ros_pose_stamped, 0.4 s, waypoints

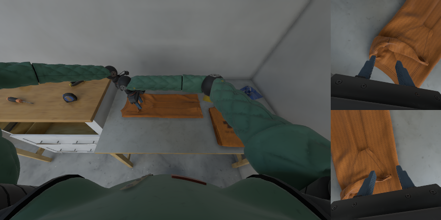R 670 189 914, -1 -27 -96, -100 1 1, 51. L 816 308 915, 15 -32 -94, -92 -40 -1, 50. Base. Head 0 53. Camera 141 6 1554, 60 0 -80, 0 -100 0
right_pose: {position: {x: 0.6705, y: 0.1895, z: 0.9144}, orientation: {x: 0.698, y: -0.703, z: 0.096, w: 0.100}}
right_gripper: {position: 0.0513}
left_pose: {position: {x: 0.8163, y: 0.3076, z: 0.9146}, orientation: {x: 0.822, y: -0.541, z: 0.152, w: 0.094}}
left_gripper: {position: 0.0503}
base: {forward: 0.0000, left: 0.0000, turn_left: 0.000}
head: {pan: 0.000, tilt: 0.919}

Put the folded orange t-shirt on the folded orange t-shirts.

right_pose: {position: {x: 0.6542, y: 0.3383, z: 0.8905}, orientation: {x: 0.695, y: -0.698, z: 0.122, w: 0.122}}
right_gripper: {position: 0.0553}
left_pose: {position: {x: 0.8724, y: 0.3275, z: 0.8992}, orientation: {x: 0.701, y: -0.701, z: 0.094, w: 0.095}}
left_gripper: {position: 0.0548}
head: {pan: -0.001, tilt: 0.919}
